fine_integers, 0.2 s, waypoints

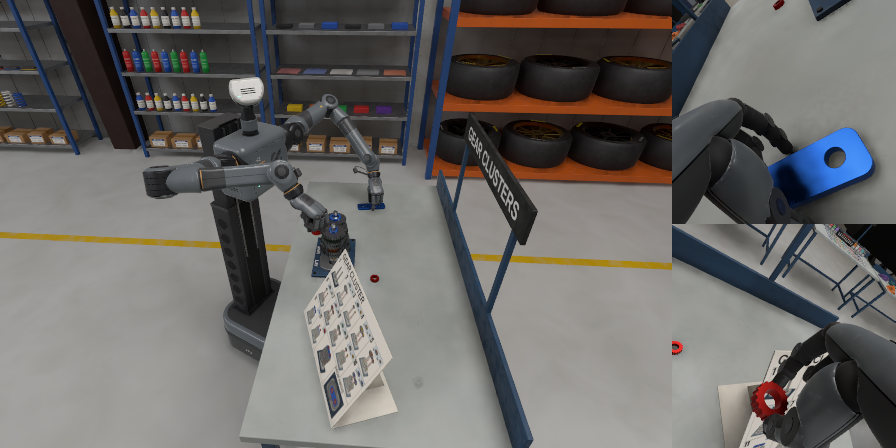R 528 -267 1169, 1 0 -100, 100 6 1, 14, tips 16 25 123, 25 67 124, 6 45 63, -14 42 56. L 432 402 866, 0 -2 -100, -69 72 -1, 44, tips 17 -3 124, 27 -82 125, 6 -44 74, -13 -40 66. Base. Camera 1071 -1065 1881, -41 70 -58, 86 50 0
52807,-26697,116892,21543,22797,126,1435,1633,2517,12304,2534,6699,12428,560,4505,6284,-1352,4243,5641,43183,40233,86582,11727,-29063,233,4364,1658,-270,12386,2671,-8166,12520,560,-4402,7415,-1313,-4029,6585,0,0,0

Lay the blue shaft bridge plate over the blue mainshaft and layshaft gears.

52913,-26674,116871,21491,22872,143,48,2402,5866,10975,2235,3400,10829,560,4511,6281,-1324,4108,5763,43253,40180,86288,11752,-28989,334,4735,1668,-354,12341,2777,-9129,12470,560,-4401,7482,-1326,-4021,6603,9,1,-1
